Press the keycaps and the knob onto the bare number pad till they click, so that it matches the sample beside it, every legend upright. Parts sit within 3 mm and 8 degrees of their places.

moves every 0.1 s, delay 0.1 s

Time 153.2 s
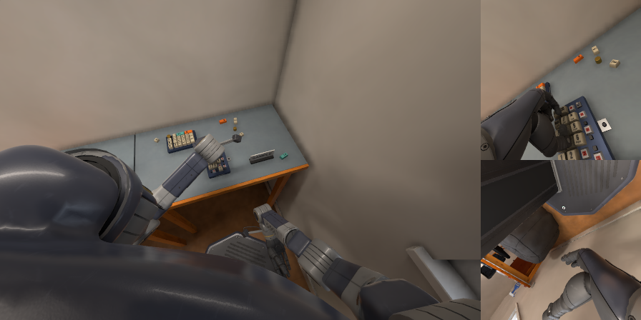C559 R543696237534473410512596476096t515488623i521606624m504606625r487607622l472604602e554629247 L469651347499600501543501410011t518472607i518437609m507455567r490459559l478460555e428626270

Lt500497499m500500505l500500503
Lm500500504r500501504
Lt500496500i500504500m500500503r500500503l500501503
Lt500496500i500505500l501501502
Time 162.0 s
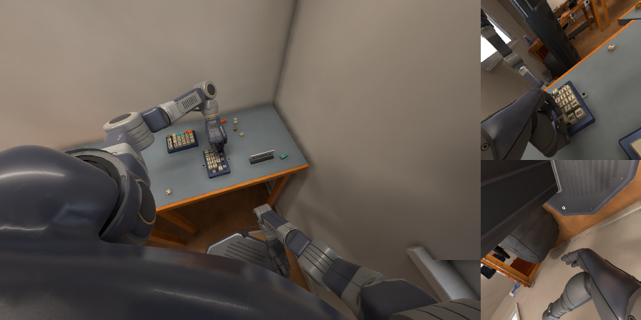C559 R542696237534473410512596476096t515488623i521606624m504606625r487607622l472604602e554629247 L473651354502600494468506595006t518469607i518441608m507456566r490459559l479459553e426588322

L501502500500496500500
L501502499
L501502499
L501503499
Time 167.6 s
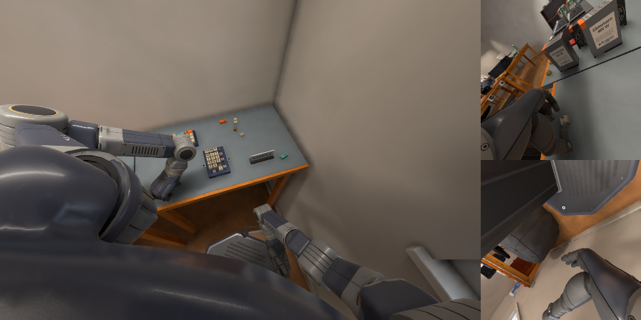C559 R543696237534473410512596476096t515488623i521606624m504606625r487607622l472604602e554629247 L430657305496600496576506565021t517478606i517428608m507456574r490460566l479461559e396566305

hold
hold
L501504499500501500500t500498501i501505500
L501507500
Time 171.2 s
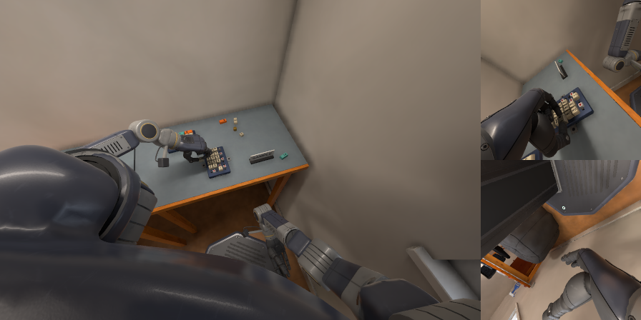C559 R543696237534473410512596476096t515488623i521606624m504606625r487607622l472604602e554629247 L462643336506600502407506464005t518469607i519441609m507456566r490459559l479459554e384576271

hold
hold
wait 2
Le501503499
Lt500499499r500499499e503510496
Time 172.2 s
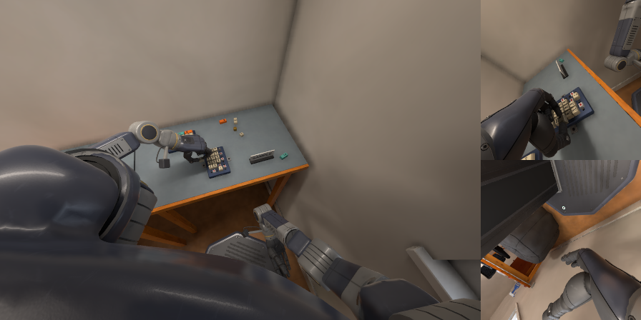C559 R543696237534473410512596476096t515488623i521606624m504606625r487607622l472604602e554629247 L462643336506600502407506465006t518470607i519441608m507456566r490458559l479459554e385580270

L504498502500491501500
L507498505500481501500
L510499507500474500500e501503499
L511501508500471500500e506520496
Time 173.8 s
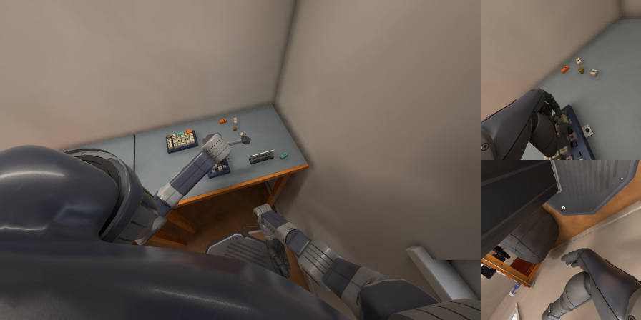C559 R542696237534473410512596476096t515488623i521606624m504606625r487607622l472604602e554629247 L477651350498600506531506405006t518470607i519441608m507456566r490458559l479459554e431627272

L501501498500497500500
L501502498500495500500
L501503498500496500500
L501504499
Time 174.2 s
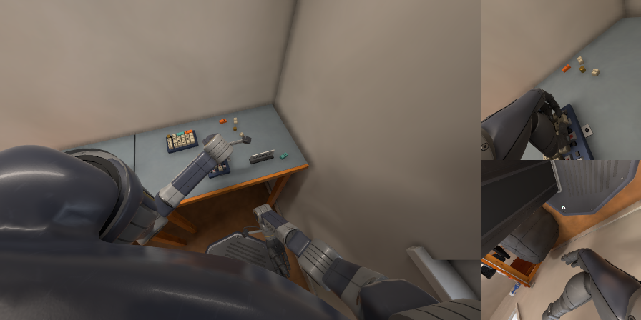C559 R543696237534473410512596476096t515488623i521606624m504606625r487607622l472604602e554629247 L478651350498600506534506406006t518470607i519441608m507456566r490458559l479459554e432627272

L500505499
L500505499
hold
hold
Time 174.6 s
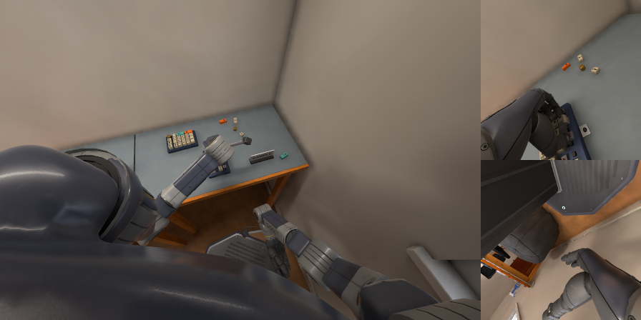C559 R543696237534473410512596476096t515488623i521606624m504606625r487607622l472604602e554629247 L478653350498600506535506407006t518470607i519441608m507456566r490458559l479459554e433628271

Lt500497498
hold
Lt499498498i500503498
Lt500500499i500501499
Lt500501500i500499500
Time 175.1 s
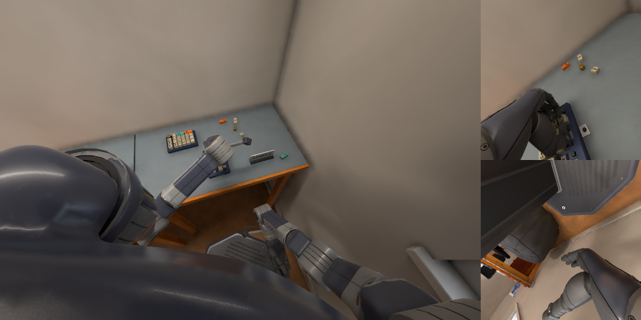C559 R543696237534473410512596476096t515488623i521606624m504606625r487607622l472604602e554629247 L478654350498600506535506407005t518469607i518441609m507456566r490458559l479459554e433628271

Lt500503500i500498500
hold
hold
Lt500498500i500497500m500500504r500501503l500501502
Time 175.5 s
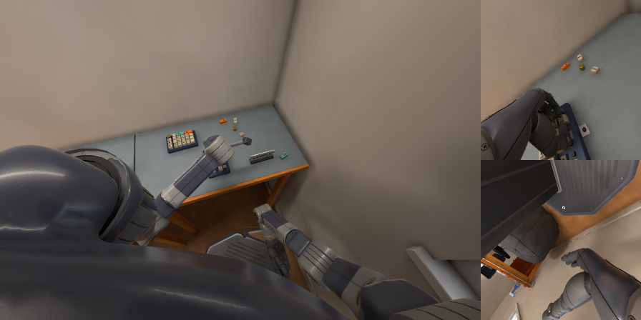C559 R543696237534473410512596476096t515488623i521606624m504606625r487607622l472604602e554629247 L478654350498600506535506407009t518472607i518439609m507456566r490458559l479459554e433628271

L500499499m500500506r500502503l500502503
L500497499i500498499m500500506r500503504
L499493499497500499500m500500504r500501503l501501503
L500491499494500498500l500500502
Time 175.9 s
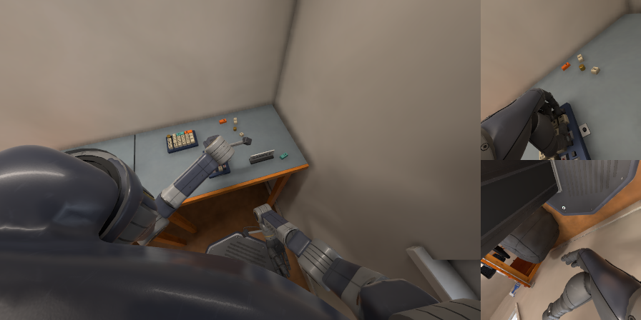C559 R543696237534473410512596476096t515488623i521606624m504606625r487607622l472604602e554629247 L478653350498600506535506407008t518470607i518437608m507457571r490460562l478461556e433628271

L501493500m500500502r500500502
Lr500500502l500500502
hold
L500499498r500499501
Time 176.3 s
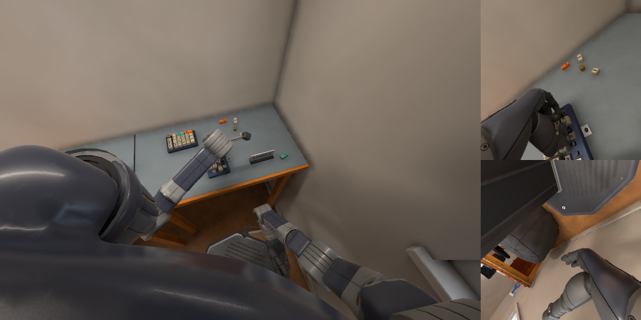C559 R543696237534473410512596476096t515488623i521606624m504606625r487607622l472604602e554629247 L478651350500600500535500407008t518470607i518436608m507457574r490461565l478461559e433627274

Lt499496499i500504500
Lt499495499i500505500
L500500499
Li500505500
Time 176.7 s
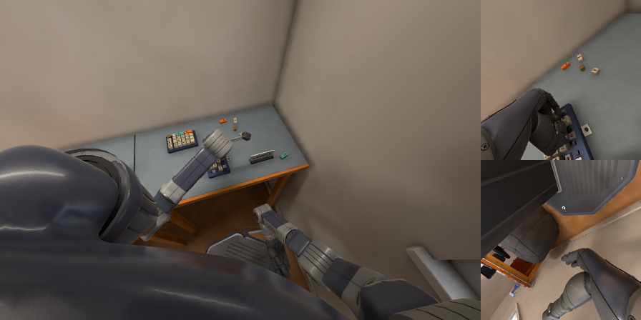C559 R543696237534473410512596476096t515488623i521606624m504606625r487607622l472604602e554629247 L478651350500600500535500406002t517465606i518441608m507457574r491460566l479461560e433627274

Lt500499500i500505500
Lt500499500
Lt500498500i500505500
Lt500497500i500504500
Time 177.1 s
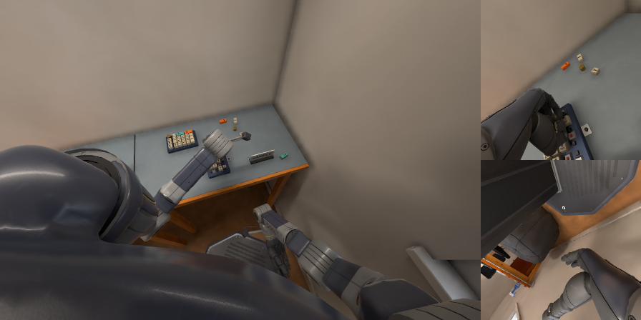C559 R543696237534473410512596476096t515488623i521606624m504606625r487607622l472604602e554629247 L478651350500600500535500406000t517464606i519445608m507457574r491460566l479461560e433627274

Lt500497500
Lt500496500
Lt500496500
L500500499t500496500
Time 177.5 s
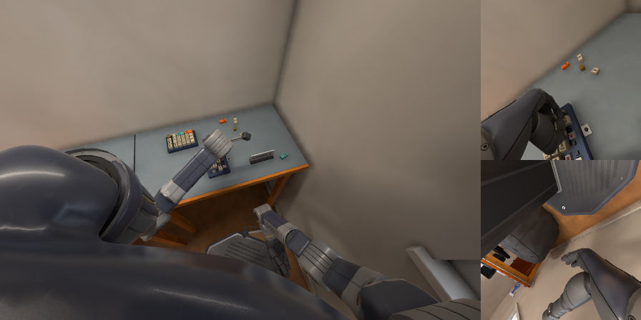C559 R543696237534473410512596476096t515488623i521606624m504606625r487607622l472604602e554629247 L478651350500600500535500406000t517460606i519448608m507457574r491460566l479461560e433627274

Lt501500499i501502499
L500501499t501499499i501504498m500500498r500500498l500499498
Lm500500497r500500497l501500497
L500501499t500498499m500500497l501500497
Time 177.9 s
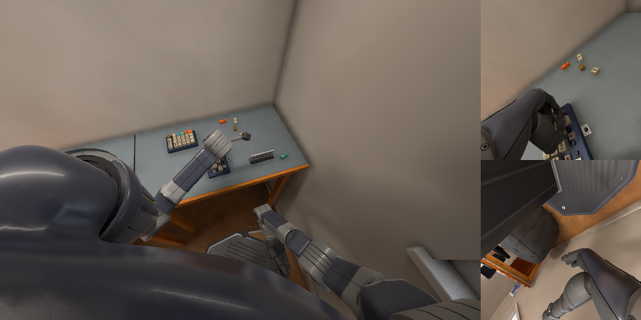C559 R543696237534473410512596476096t515488623i521606624m504606625r487607622l472604602e554629247 L478651350500600500535500406000t518460606i520449608m507457573r491460565l479461559e433627274

Lm500500497r499500498l500500498
L500501499m500500497r499499498l500499498
L500503499
L500507499
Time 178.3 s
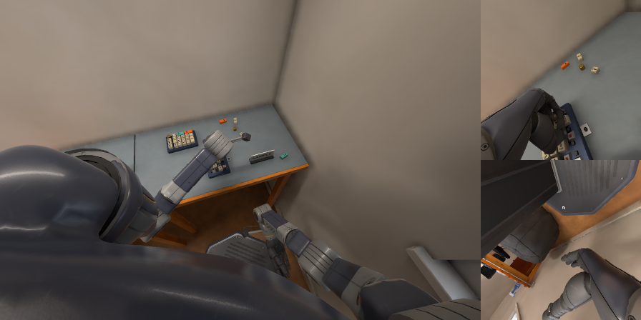C559 R543696237534473410512596476096t515488623i521606624m504606625r487607622l472604602e554629247 L478652350500600500535500406000t517460606i520449608m507456570r490460562l479460556e434628273

L500511499
L501516498t500497499i500503499
L501520498t501495499i500504499m500499498r500499498l500500498
L501519498m500500497r500499497
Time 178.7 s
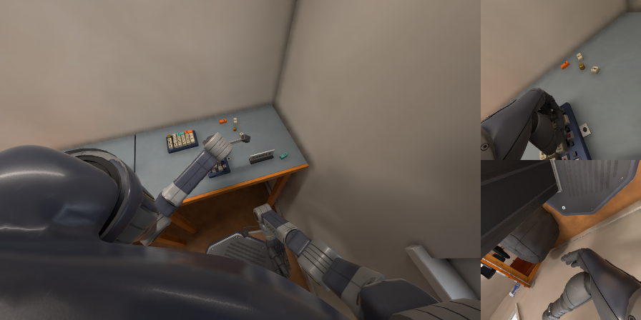C559 R542696238534473410512596476096t515488623i521606624m504606625r487607622l472604602e554629249 L478654351500600503536502407000t517461604i520450605m507456569r490459561l479460555e434628272

hold
Lm500500497r500499497l500499498
hold
L501516499
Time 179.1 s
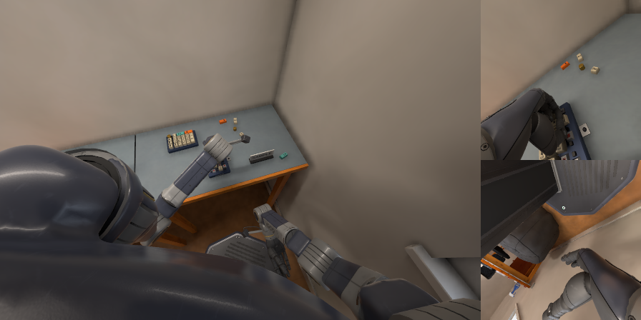C559 R542696238534473410512596476096t515488623i521606624m504606625r487607622l472604602e554629249 L478654351501600503535503407000t517460604i520449605m507456565r490458557l478459552e434628271

L501504499t501501502i500498502m500500501r500501501l501501501
L501491501497501501500t500509503i498487503m500500502r500500504l501502503
L504485511498507501500t499516503i497481502m499501507r500502508l501502506
L509485523500514501500t499515501i497482501m499500506
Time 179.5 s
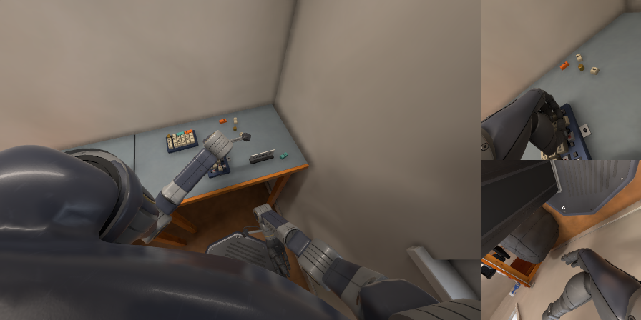C559 R543695237534473410512596475096t515488623i521606624m504606625r487607622l472604602e554629247 L478650352500600500532500405005t517467607i518439607m507456567r490459561l479461555e433627275

L517494540502522500500t500510500m499500506e484481541
L522503554503528500500m500500504r500500502l500500502e484476546
L524510561503531500500i500499500e489473546
L523514560503530499500t500501500r500500501e495472543
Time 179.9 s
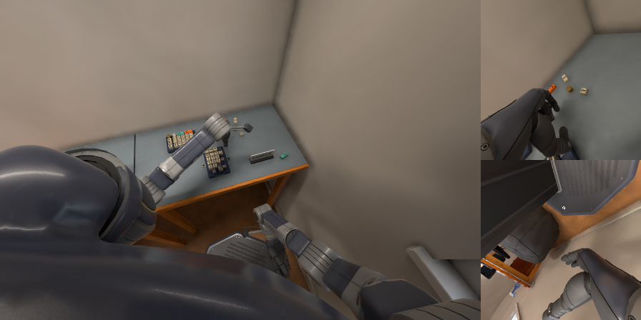C559 R543696237534473410512596476096t515488623i521606624m504606625r487607622l472604602e554629247 L487651374499600502493502400020t517477607i517428608m506457574r490460565l479461559e428617295

L518513548503524498500e499477533
L513511533503518498500
L507506516503510499500
L502502504
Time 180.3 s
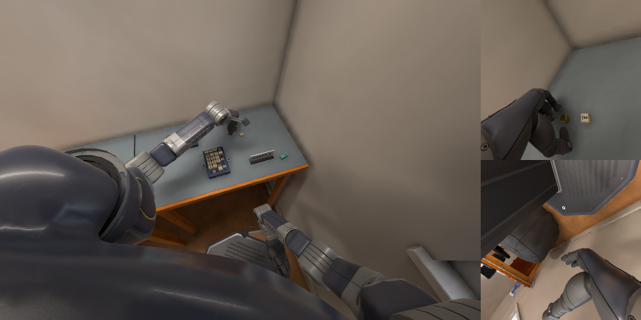C559 R542696237534473410512596476096t515488623i521606624m504606625r487607622l472604602e554629247 L493656389502600505467505406020t517478607i517428608m506457574r490460566l479461559e428610305

hold
hold
hold
hold
L500503499t500495500i500505500
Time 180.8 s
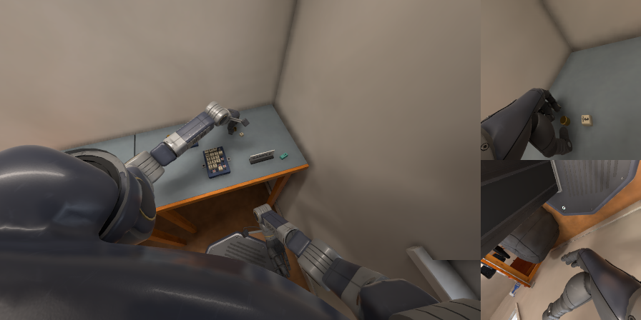C559 R542696237534473410512596476096t515488623i521606624m504606625r487607622l472604602e554629247 L493657389502600506467506406020t517478607i517428608m506457574r490460566l479461559e428610305

L500506500
L501505499i501505500
L501502499i501505500
Li501505500
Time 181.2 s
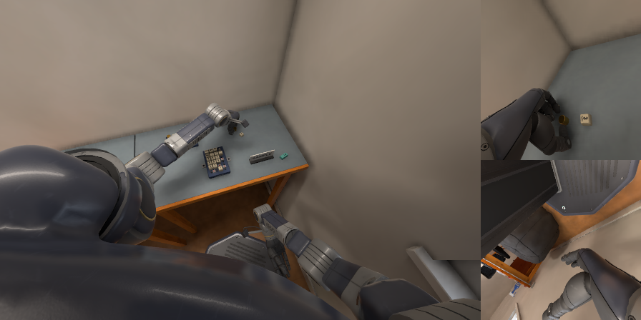C559 R542696237534473410512596476096t515488623i521606624m504606625r487607622l472604602e554629247 L493659390502600506467506406013t517473607i517433608m506457574r490460566l479461559e428611305

Lt500499500i500505500
Lt500497500i500505500
Lt500496500i500505500
Lt501496500i501505500
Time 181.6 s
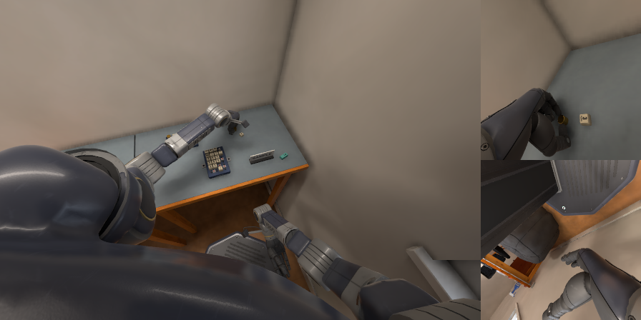C559 R542696237534473410512596476096t515488623i521606624m504606625r487607622l472604602e554629247 L493659390502600506467506406008t517471607i518439608m506457574r490460566l479461559e428611305

Lt501496500i501505500
Lt501499499i501502499
Lt500498498i500504497m500500497r500500497l500499498
L500499499l501500497
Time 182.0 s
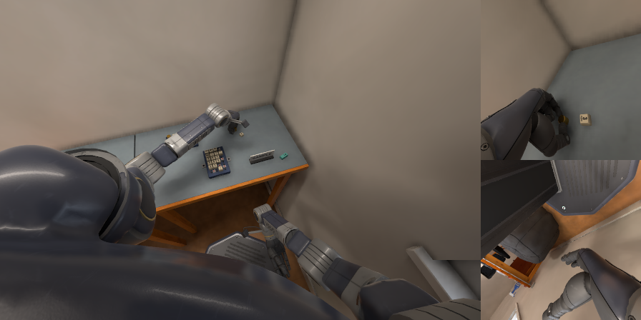C559 R542696237534473410512596476096t515488623i521606624m504606625r487607622l472604602e554629247 L493659390502600506467506406006t518470607i519441609m506457574r490460566l479461559e428611305

L499496497500502500500t500495498i501505498m500500497r500500497l501499497
L495489489500509500500i501505498m500500497r500500497l501499498
L490483478500517500500m500500497r500500497l500500498
L483479464500528500500m500500497l500500498e464492481
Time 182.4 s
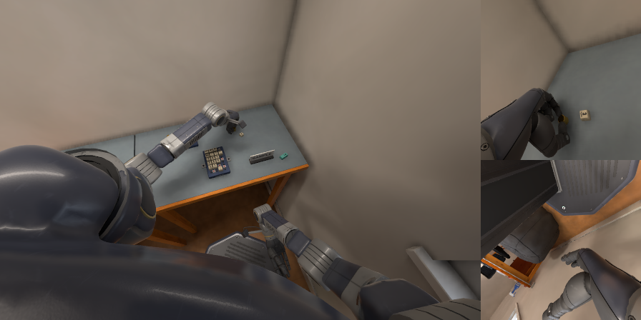C559 R542696237534473410512596476096t515488623i521606624m504606625r487607622l472604602e554629247 L491656387502600506458506409004t518468607i519441608m506457570r490460562l479460556e426611304

L477478452500537500500m500500497r500500497l500500498
L474481447499540500500
L476487447499540500500t500497498m500500497r500499498l500499498
L481499458499533500500
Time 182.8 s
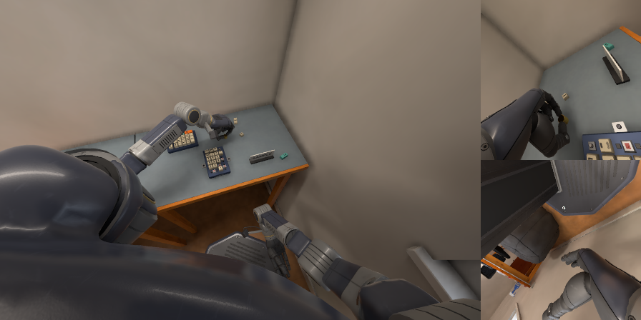C559 R543696237534473410512596476096t515488623i521606624m504606625r487607622l472604602e554629247 L481647364505600504414506449004t518468607i518441608m506457566r490460559l479460553e408606291

L487508470499524500500
L494508484499513500500m500499499r500499499
L499503494499505500500
hold
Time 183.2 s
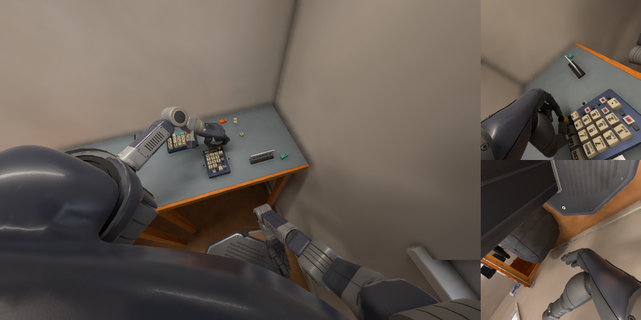C559 R543696237534473410512596476096t515488623i521606624m504606625r487607622l472604602e554629247 L477650356506600502405506470004t518468607i518441608m506456564r490459558l478459552e405606287

hold
L500500500
L499501500
L500503500
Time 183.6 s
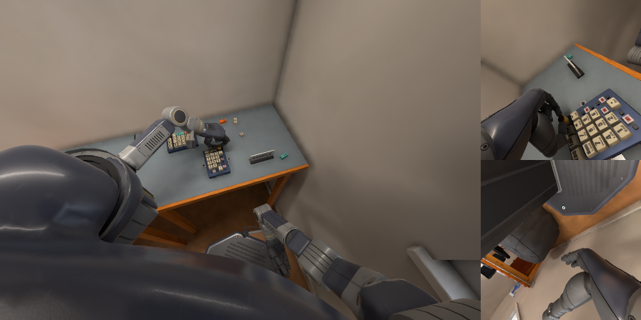C559 R543696237534473410512596476096t515488623i521606624m504606625r487607622l472604602e554629247 L477650356506600502405506470005t518468607i518441608m506456564r490458558l478459552e406606287

L500504499
L501505499
L500504499
L501502499
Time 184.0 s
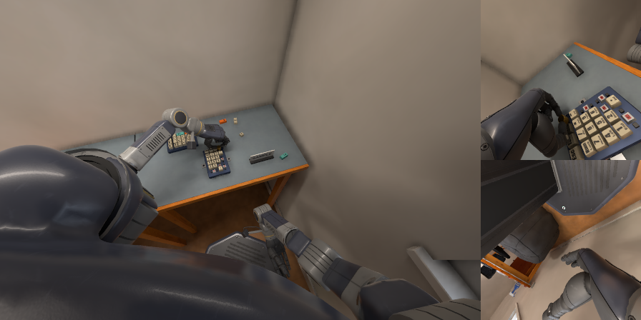C559 R543696237534473410512596476096t515488623i521606624m504606625r487607622l472604602e554629247 L477652357506600502405506470005t518468607i518441608m506456564r490458558l478459552e406607287

L500501499
Le498497501
hold
hold
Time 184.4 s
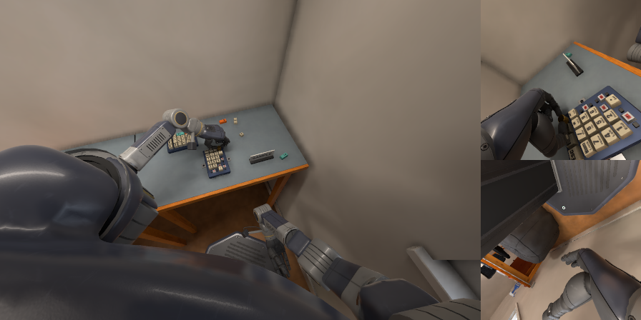C559 R543696237534473410512596476096t515488623i521606624m504606625r487607622l472604602e554629247 L477653357506600502405506470004t518468607i518441608m506456564r490458558l478459552e406606287

Lt500498499i501505498
Lt500499500i500502500
Lt500501500i500499500
Lt500503500i500498500
Li500498499
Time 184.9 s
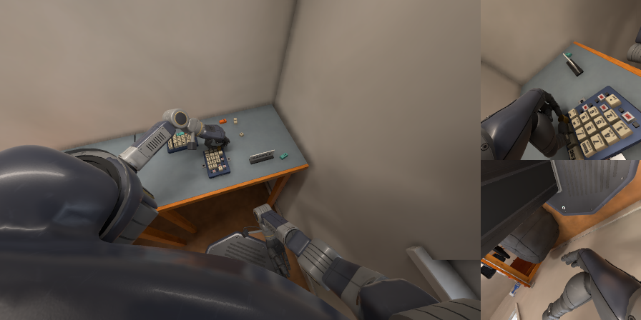C559 R543696237534473410512596476096t515488623i521606624m504606625r487607622l472604602e554629247 L477653357506600502405506470006t518468607i518439609m506456564r490458558l478459552e406606287

hold
hold
L501498499t500502501
L501497499
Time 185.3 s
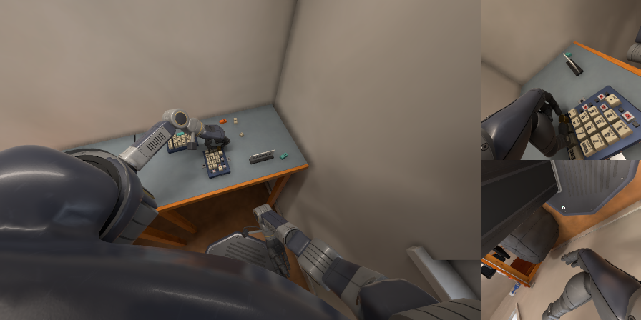C559 R543696237534473410512596476096t515488623i521606624m504606625r487607622l472604602e554629247 L477653357506600502405506470008t518470606i518438608m506456564r490458558l478459552e406606287

L501493499499500503500t500501500i500498500m500500501r500500501l500500501
L501490499498500506500t500498500i500499500m500501505r500500503l500501504
L501492499m500501507r500501504l500501503
Lt500498500m500501507
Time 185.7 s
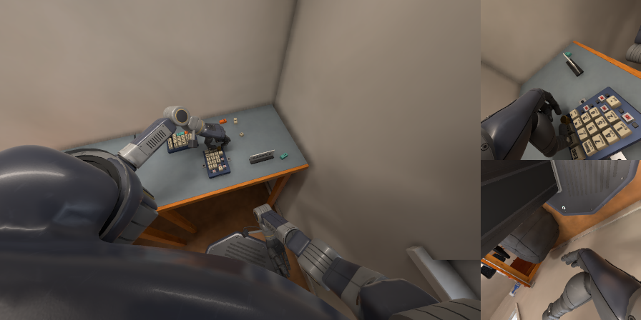C559 R543696237534473410512596476096t515488623i521606624m504606625r487607622l472604602e554629247 L477650357501600500405500470009t518470607i518437608m506456567r490459559l478460554e405604290

Lm500500505l500500502
Lm500500503r500500502
Lt500496500i500505500m500499502r500500505l501501504
L501500498t500496500
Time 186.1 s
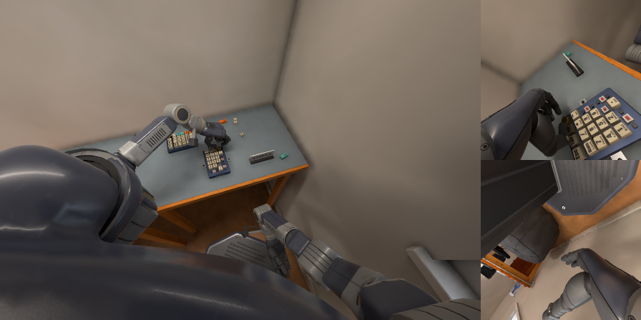C559 R543696237534473410512596476096t515488623i521606624m504606625r487607622l472604602e554629247 L477650357500600500405500470007t518469607i518437608m506457573r490459562l478460557e405604290

L502500497t500496500i501506500m500500501
L502501498i501506499
Lt500498500i501506500
L500501499i501505500
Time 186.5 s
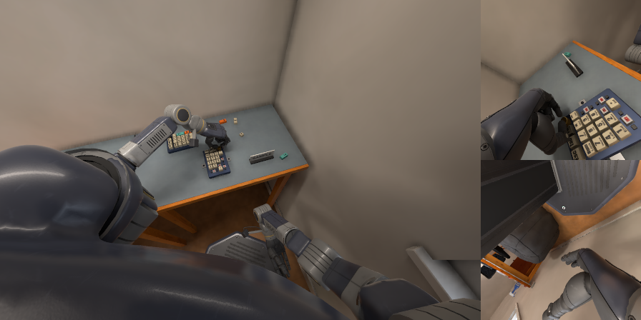C559 R543696237534473410512596476096t515488623i521606624m504606625r487607622l472604602e554629247 L477650356500600500405500470000t518465607i519444608m506457574r490459566l479461560e405604290

L500501499t499498500i500504500
L500502499t500497499
L501503498t500497499
L501507498t500495500
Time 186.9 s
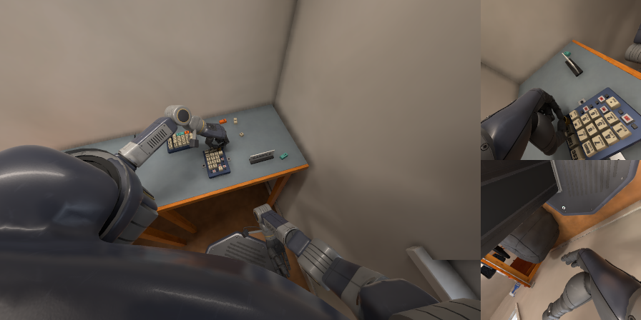C559 R543696237534473410512596476096t515488623i521606624m504606625r487607622l472604602e554629247 L477651356500600500405500470000t517462607i519448608m506457574r490459566l479461560e405604290

L500512499
L500518499500500501500
L500522498t500501500i500499501
L500523498t500499500i500502501m500500499r500500499l500500499
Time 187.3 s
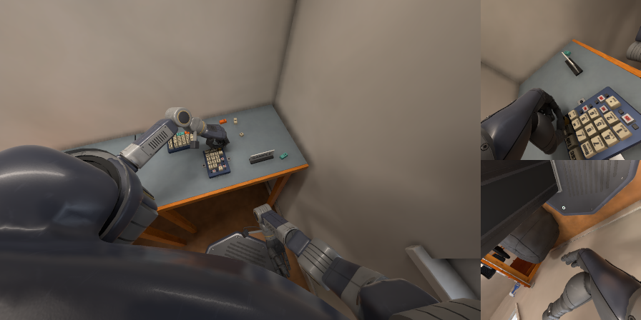C559 R543696238534473410512596476096t515488623i521606624m504606625r487607622l472604602e554629249 L477653357501600501405501469000t517460605i519449606m506457574r490459566l479461560e406605290

Lt501497499i500504500m500500497r500500497l500500497
Lt501496501l501500497
Li500503502m500500497r500500497
L498517497i500502503m500500498l501500498
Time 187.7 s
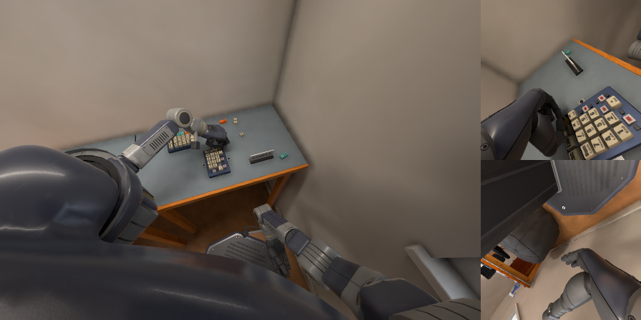C559 R543696238534473410512596476096t515488623i521606624m504606625r487607622l472604602e554629249 L477653358501600501405502469000t517461602i520449603m506457571r491460563l479461557e406606290

L499504497t500501503i499497504m500500499l500500499
L499490498499499501500t500508505i498487505m500500502r499500502l500500501e495493503
L500487499500491500500t499516503i497480503l500500503
L500489499501480500500l500500503
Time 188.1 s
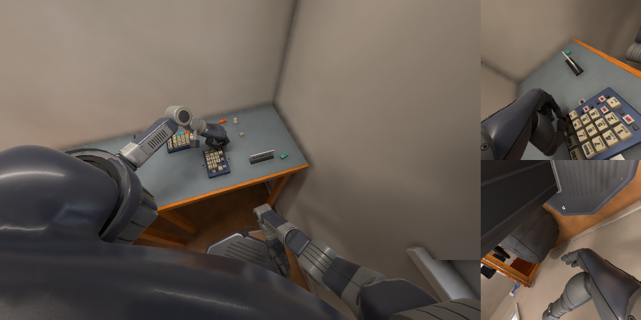C559 R543696237534473410512596475096t515488623i521606624m504606625r487607622l472604602e554629247 L477650356500600499407500464005t517468607i518438608m507457572r490460564l479461557e405604288

L502494498501466500500t500510501m500500502r500500502
L504497500501456499500t500504500l500500501
L505498504502451499500i500499500l500500501
L507499507502449499500t500501499
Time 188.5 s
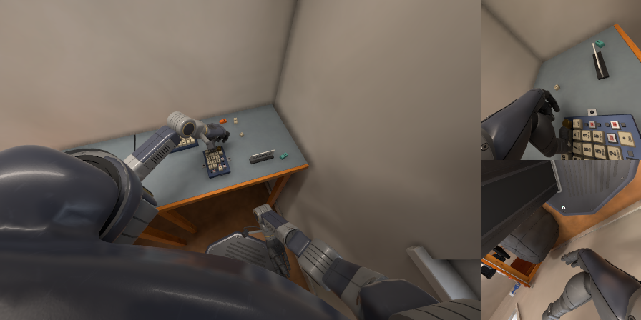C559 R543696237534473410512596476096t515488623i521606624m504606625r487607622l472604602e554629247 L478649358501600501444501418019t517477607i517429608m507457574r490460566l479461559e410613280

L510500509502450500500
L512502511502452500500
L514505513502455501500e540510528
L516506514501459501500e534498541
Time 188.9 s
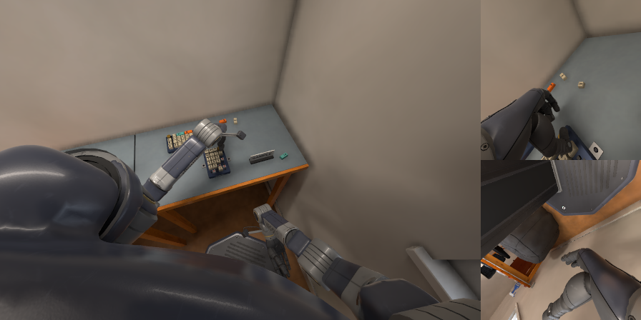C559 R542696237534473410512596476096t515488623i521606624m504606625r487607622l472604602e554629247 L482649362501600504503504400020t517478606i517429608m507457574r490460566l479461560e425623281

L519506517501463501500e534490547
L522506519501467501500e537486546
L523507520501473501500e537484540
L523507520501480500500e535484533
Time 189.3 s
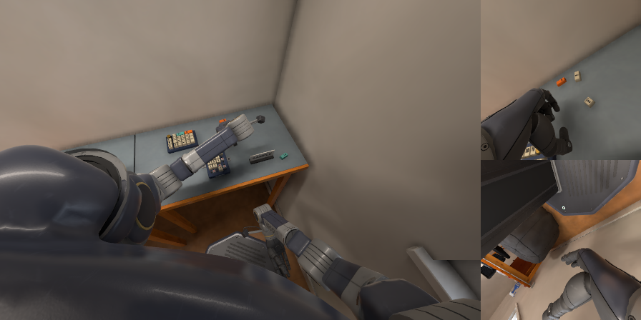C559 R542696237534473410512596476096t515488623i521606624m504606625r487607622l472604602e554629247 L491653371496600504557505418020t517478606i517429608m507457574r490460566l479461560e444618303

L522507519501486500500e531484525
L519507517501491500500
L514506512501495500500
L510505508
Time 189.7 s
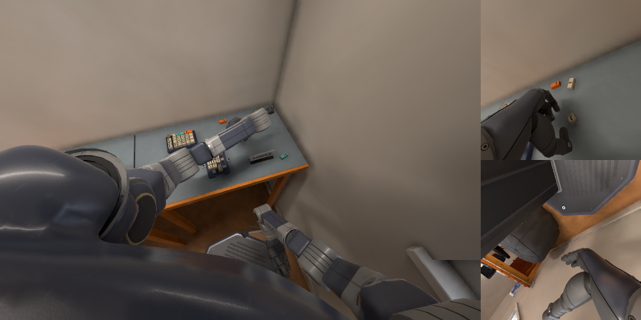C559 R542696237534473410512596476096t515488623i521606624m504606625r487607622l472604602e554629247 L499656378495600504569506428020t517478606i517429608m507457574r490460566l479461560e455612311

L505503504500499500500
L502501501
hold
hold
